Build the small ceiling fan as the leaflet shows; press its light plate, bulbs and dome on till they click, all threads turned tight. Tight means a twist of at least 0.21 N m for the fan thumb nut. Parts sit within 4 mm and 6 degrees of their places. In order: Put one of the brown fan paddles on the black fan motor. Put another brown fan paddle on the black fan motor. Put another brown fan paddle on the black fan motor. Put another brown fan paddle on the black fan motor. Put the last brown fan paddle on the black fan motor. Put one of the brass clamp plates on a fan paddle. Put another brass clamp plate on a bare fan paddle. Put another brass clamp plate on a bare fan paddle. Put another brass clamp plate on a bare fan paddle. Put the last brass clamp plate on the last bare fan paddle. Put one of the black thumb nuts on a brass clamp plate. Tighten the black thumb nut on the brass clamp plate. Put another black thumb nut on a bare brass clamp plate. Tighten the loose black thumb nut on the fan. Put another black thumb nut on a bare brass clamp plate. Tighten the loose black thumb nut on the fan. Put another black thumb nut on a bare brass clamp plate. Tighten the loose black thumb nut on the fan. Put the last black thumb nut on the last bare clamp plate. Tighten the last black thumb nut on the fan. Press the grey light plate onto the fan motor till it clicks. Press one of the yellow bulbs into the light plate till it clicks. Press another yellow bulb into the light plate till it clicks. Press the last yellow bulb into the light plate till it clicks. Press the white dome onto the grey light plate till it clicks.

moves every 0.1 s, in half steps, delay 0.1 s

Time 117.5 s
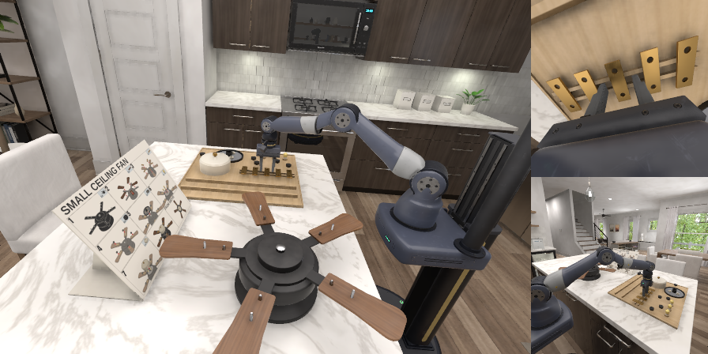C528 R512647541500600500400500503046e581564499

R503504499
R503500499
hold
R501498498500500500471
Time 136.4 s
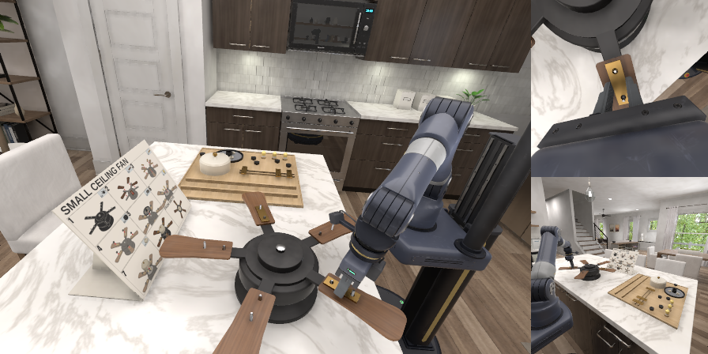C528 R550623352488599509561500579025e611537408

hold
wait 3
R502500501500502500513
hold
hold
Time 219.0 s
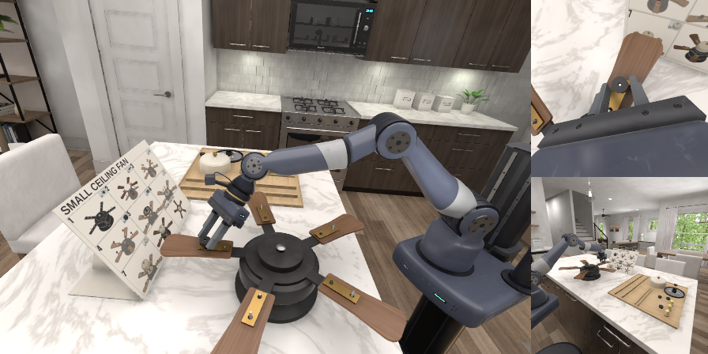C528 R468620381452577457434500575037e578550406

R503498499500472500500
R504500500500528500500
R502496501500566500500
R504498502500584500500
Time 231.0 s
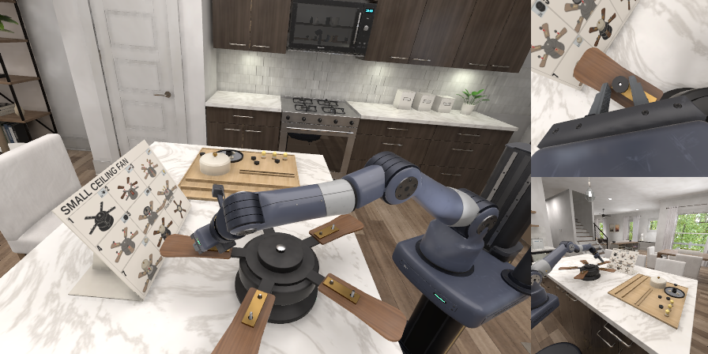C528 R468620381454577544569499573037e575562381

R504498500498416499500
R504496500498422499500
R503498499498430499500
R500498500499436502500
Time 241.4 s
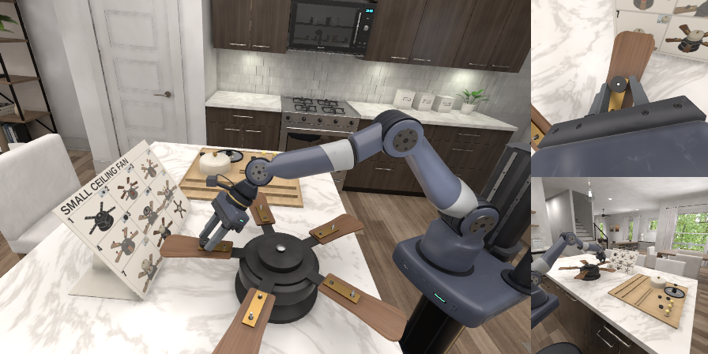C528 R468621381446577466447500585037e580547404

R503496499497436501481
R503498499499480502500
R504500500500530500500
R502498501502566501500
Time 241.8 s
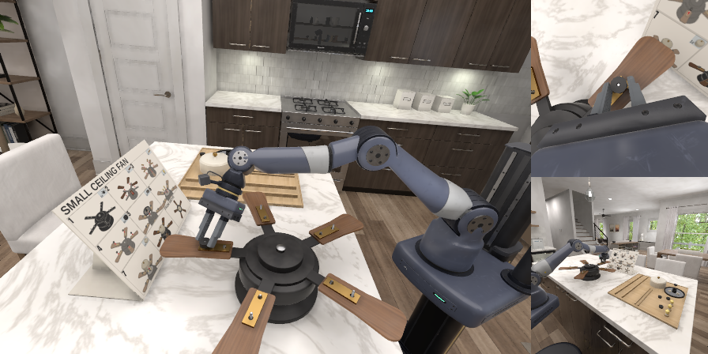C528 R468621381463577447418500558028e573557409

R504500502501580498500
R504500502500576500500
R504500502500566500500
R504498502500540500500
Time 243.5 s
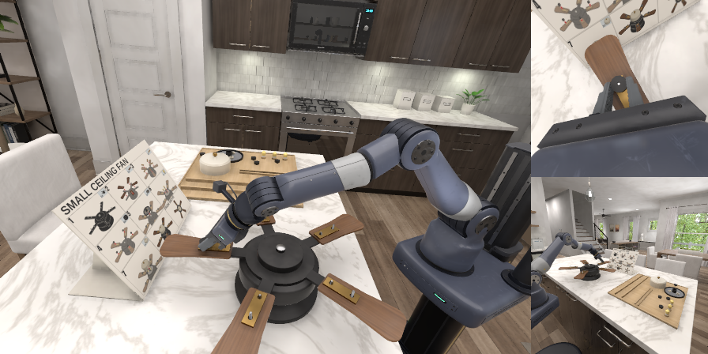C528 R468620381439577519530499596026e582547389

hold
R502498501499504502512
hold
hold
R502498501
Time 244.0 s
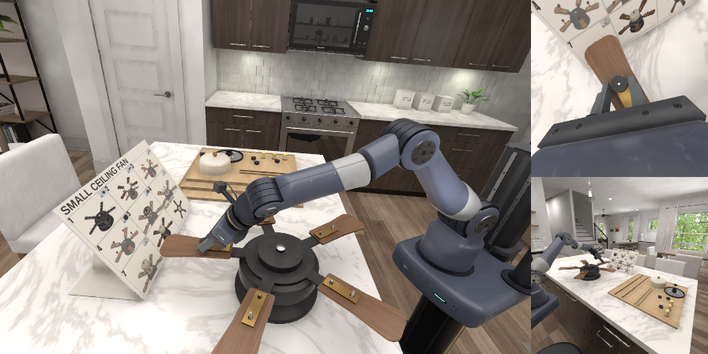C528 R468620381439577520531500595037e582547389

R502486501500500500500
R502464501
R503448520498500499508
R505452553498500495500
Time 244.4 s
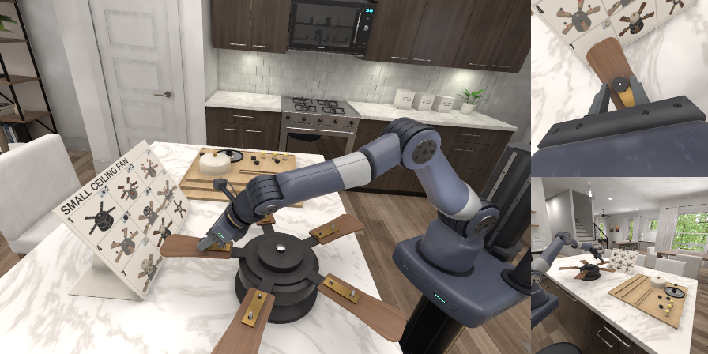C528 R468617381439577520531500595038e583546389

R509468587498500492500
R512488611497500489500
R512502616495498488500
R510506602497498489500
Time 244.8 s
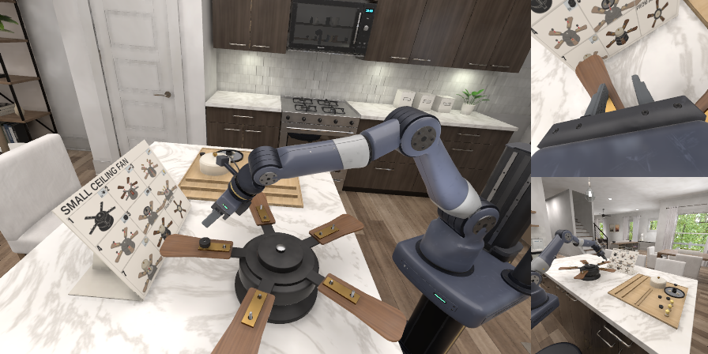C528 R470610398443580519531500595046e585542398

R509506578498500492500
R507504554498500495500
R505502532
R504500514
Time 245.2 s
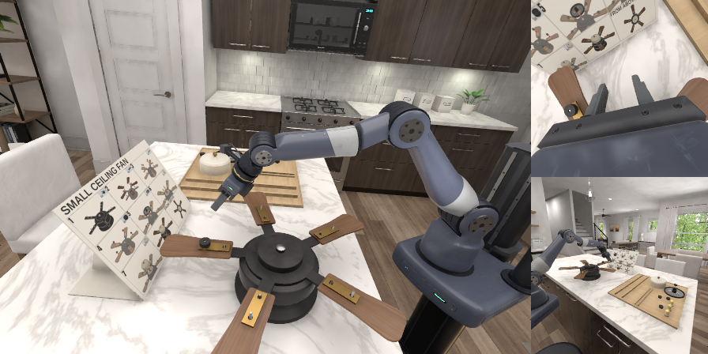C528 R472612415448584516530500595046e585541406

hold
hold
hold
B497494500
B492484500
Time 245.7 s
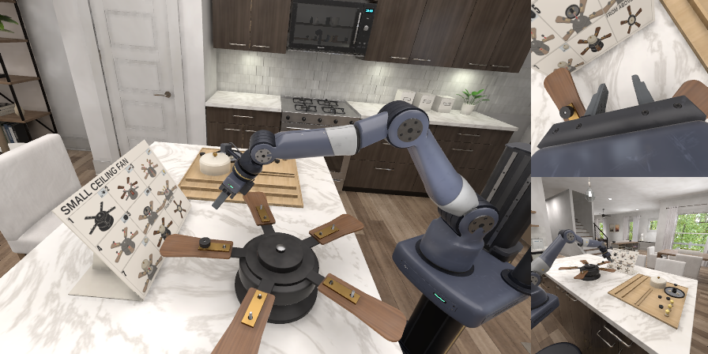C528 R472612417449584516530500595046e585541407

B486473499
B482463499
B478455499
B474449499
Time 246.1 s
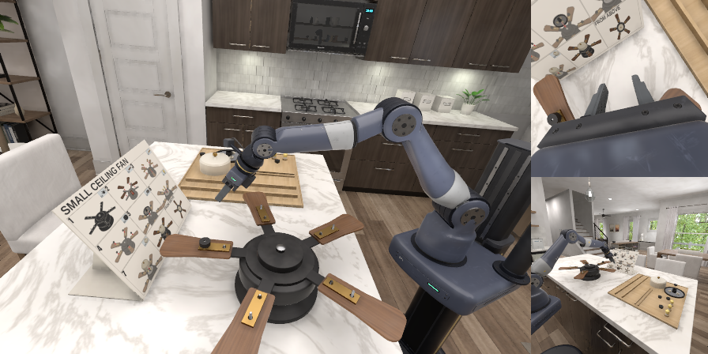C528 R473612429449584517530500595046e586541419

B472445498
B471443498
B472443499
B473445499
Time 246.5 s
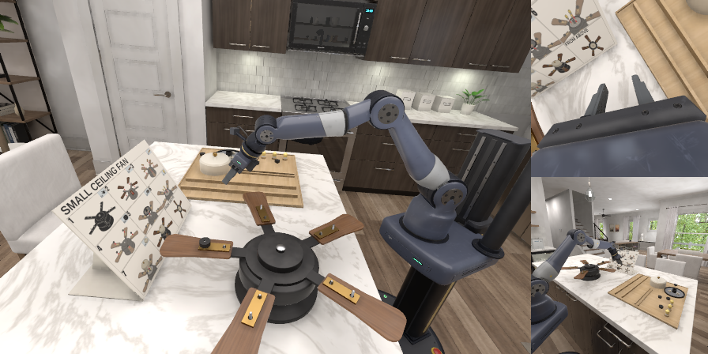C528 R475612457449584517531500595046e587541445

B475450498
B478457498
B483466499
B488476500
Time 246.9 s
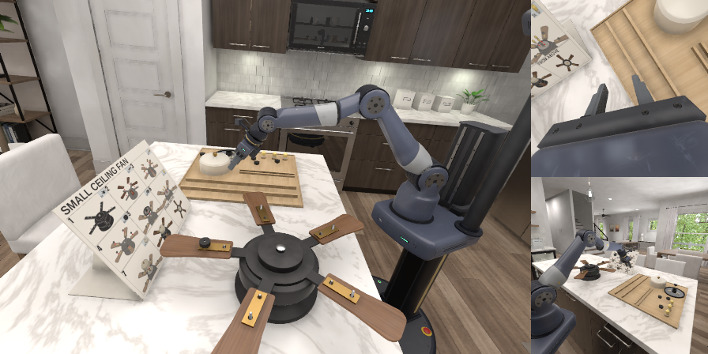C528 R476612482449584517531500595046e588541470

B493487500
hold
hold
hold
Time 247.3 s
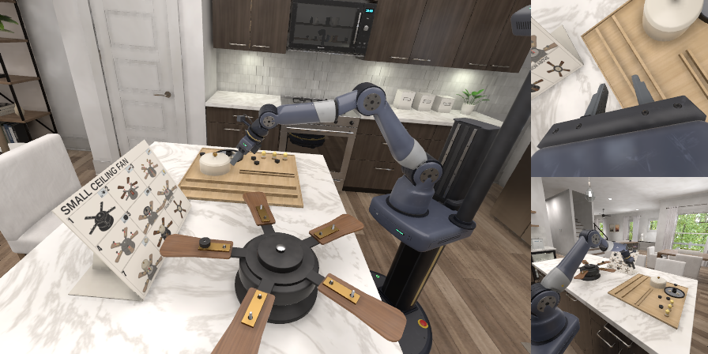C528 R477612490449584517531500595046e589541478

hold
hold
hold
hold
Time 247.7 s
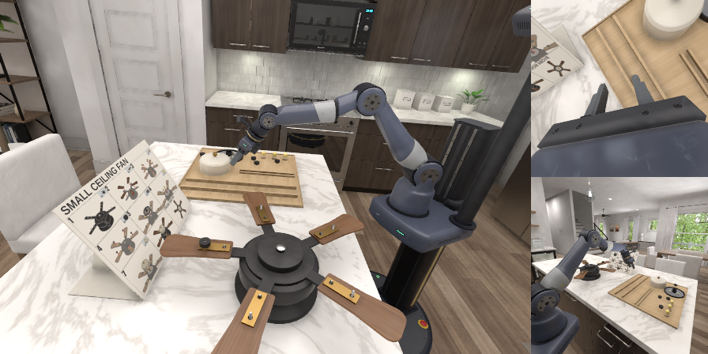C528 R477612490449584517531500595046e589541478

R506502522
R511508547
R516518575499500497500
R519528597
R522534610499498497500
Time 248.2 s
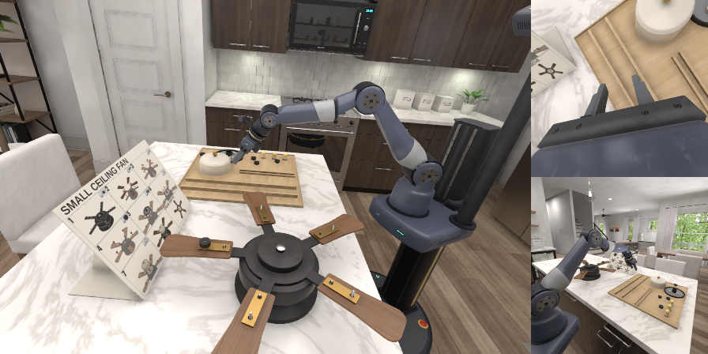C528 R478614499450585517531500595046e590541482

R523538615
R524540618499500497500
R522540617499500497500
R522538617
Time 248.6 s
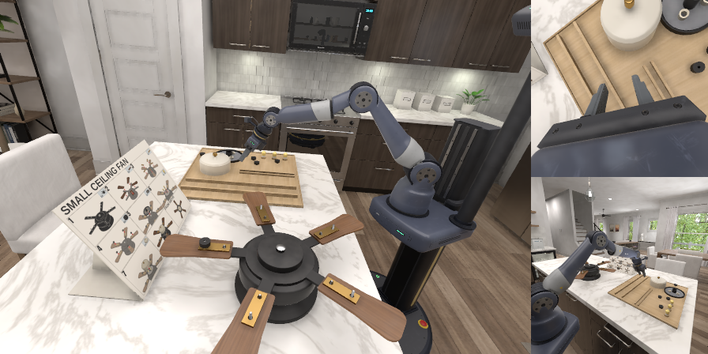C528 R483623523451586516530500595046e590543494

R522538617499500497500
R521538619499498497500
R522540617499498497500
R523538615
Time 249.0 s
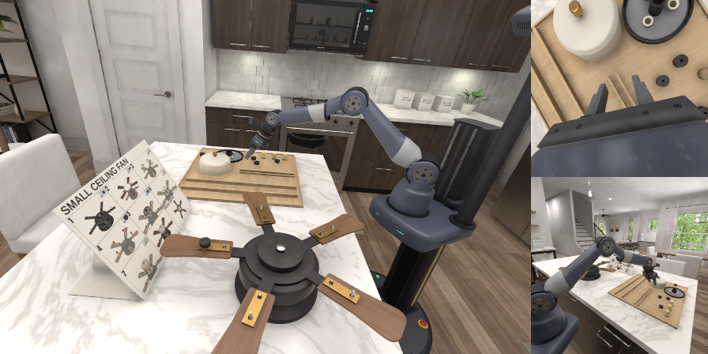C528 R488632549453587514529500596046e588550508

R521534607
R518530592501500498500
R514526574499500497500
R510518553
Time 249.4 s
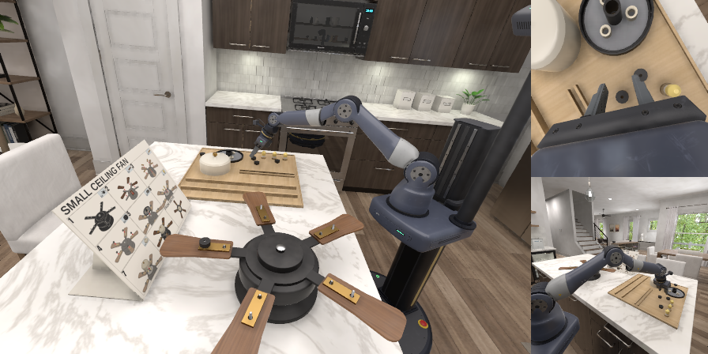C528 R493640572454588514529500596046e588561521

R508510536
R505504516
hold
hold
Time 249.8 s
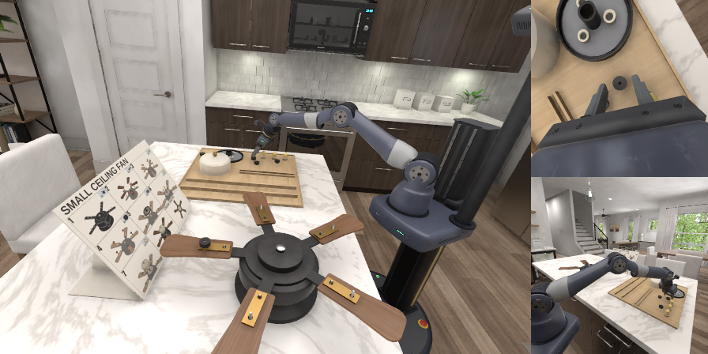C528 R495643581455588513529500596046e588567526

hold
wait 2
R502496496
hold
hold
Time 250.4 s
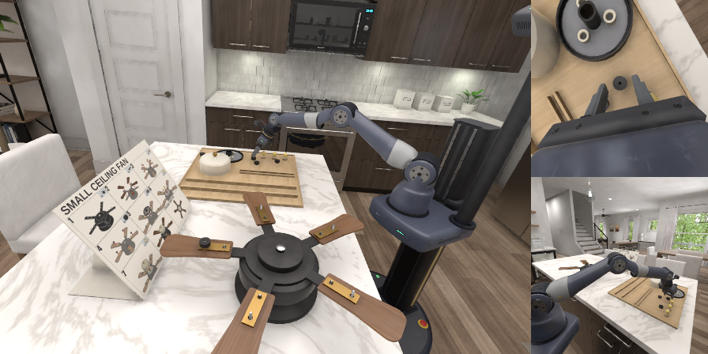C528 R495643581455588514529500596046e588567526

hold
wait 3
R501502498500510500500
R501504498500522500500
R499506497500526500500
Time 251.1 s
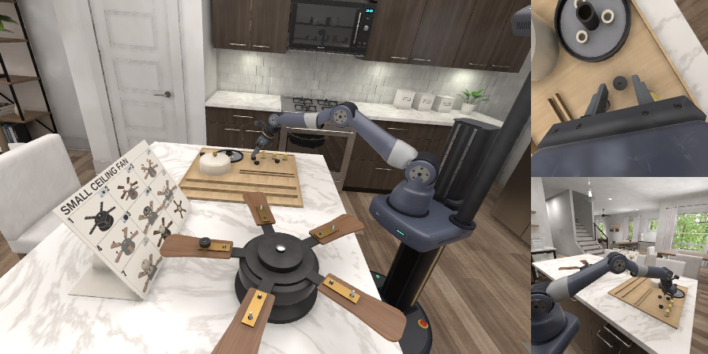C528 R495644581456588516534500594046e588567525

R500506500500526500500
R500506500500522500500
R501506498500514500500
R503510499
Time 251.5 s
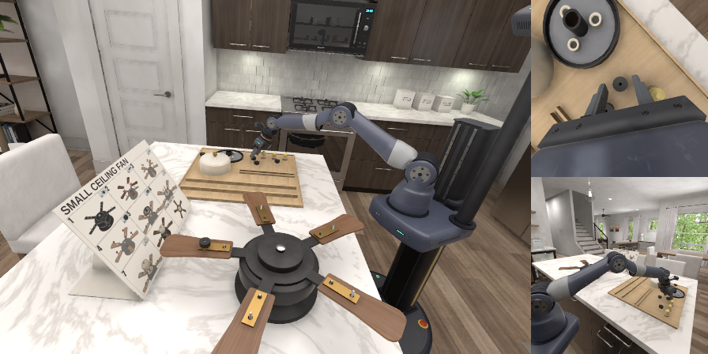C528 R494645581459588523550501587046e586567523

R503514499
R503512499
R503508499
hold
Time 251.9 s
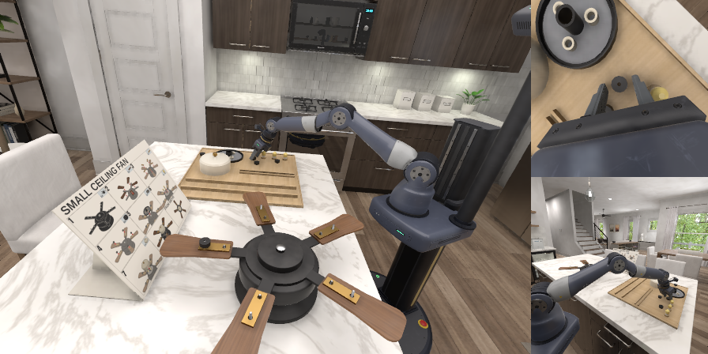C528 R494648581459588524551501586046e586568523

R503500499
R501498498500502500473
hold
hold
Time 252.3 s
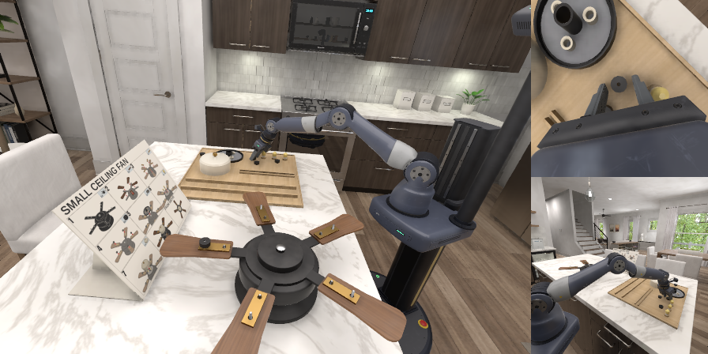C528 R494649581460588524552501586046e585569523

hold
hold
hold
hold
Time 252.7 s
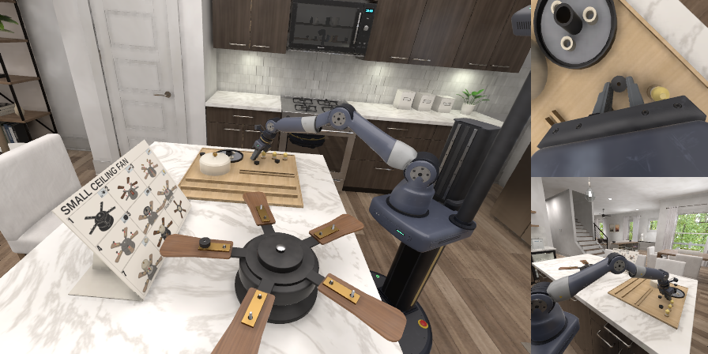C528 R494649581460588524552501586026e585569523

hold
hold
R503498499500500500490
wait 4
R501468498
R503438495503496499500
R514428471509482491500
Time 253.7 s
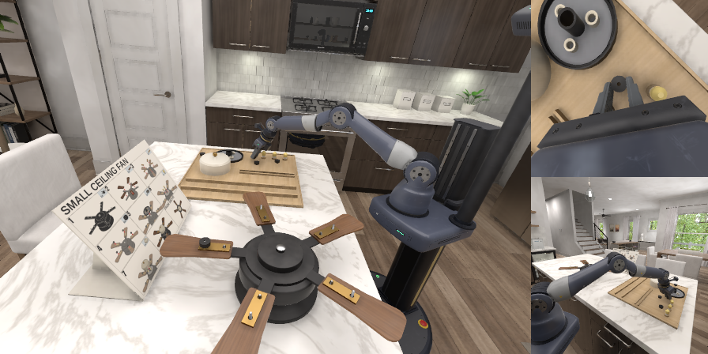C528 R494644581460588524552500586026e586568523

R527440439514466483500
R538452407519448474500
R546466388523436467500
R549474378522428464500
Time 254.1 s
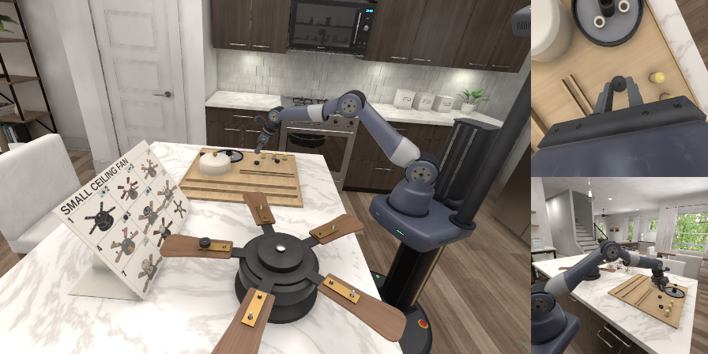C528 R500633566466591523522484596026e590553515

R550478377520426463500
R553480374519424462500
R553482374516424463500
R551480375513422464500
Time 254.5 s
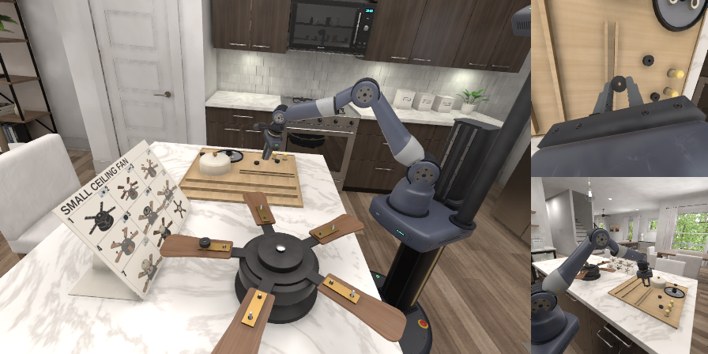C528 R510628539479595522463471588026e595540501

R549480378510422465500
R551480375508422465500
R551480375504422463500
R551480375501422464500
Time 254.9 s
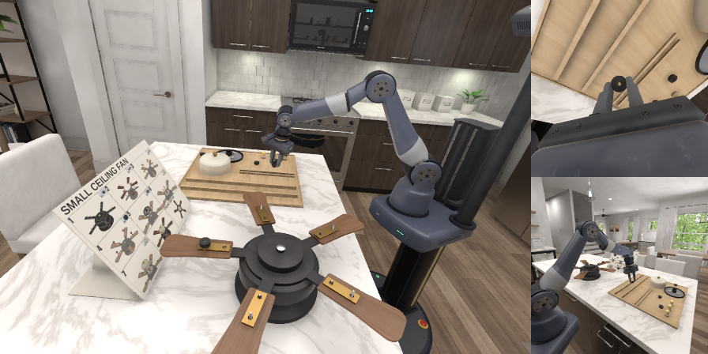C528 R520624512492597521415482550026e600532488

R550480377499422465500
R550478377496422466500
R549478378493422467500
R550480377490420465500
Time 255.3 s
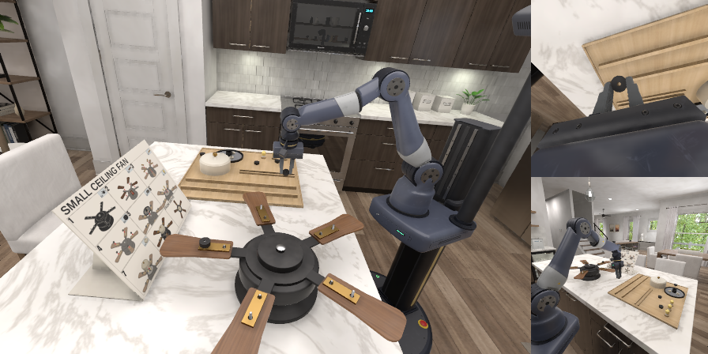C528 R529620485506598519400507494026e604528477

R550480377487422465500
R549480378484424466500
R550478377482424467500
R547478377479424468500
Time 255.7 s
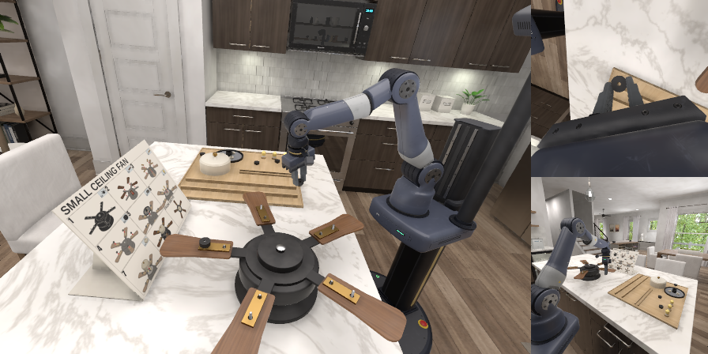C528 R539615458520596518425526439026e605527466

R547478377476424469500
R549478378474424468500
R548478380472426468500
R543480389473434471500
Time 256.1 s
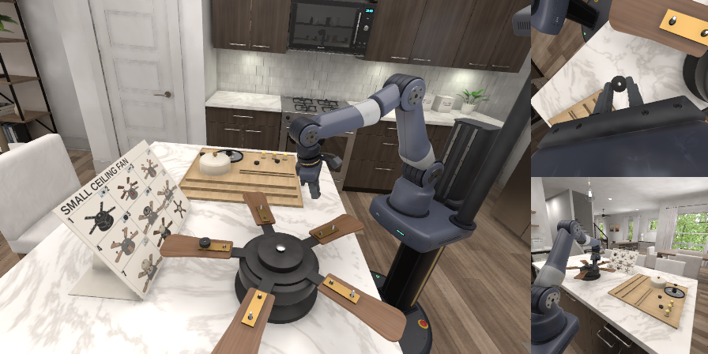C528 R549611431532593516478524406026e605530456

R540482403475444475500
R531486428478458481500
R521490450483470486500
R513494468489480491500
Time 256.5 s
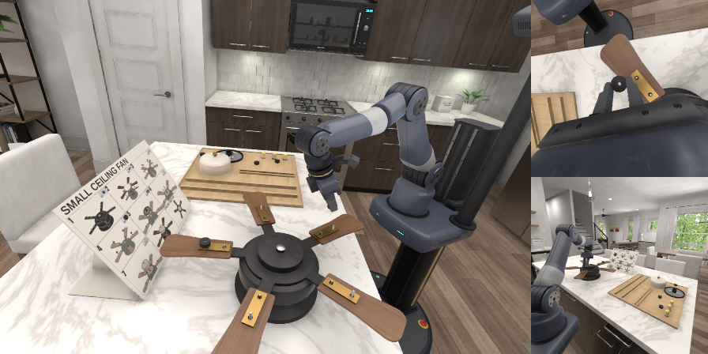C528 R556607412541590515519507402026e604535446

R509496480494488494500
R507496488495492497500
R504496493496496498500
R503498499
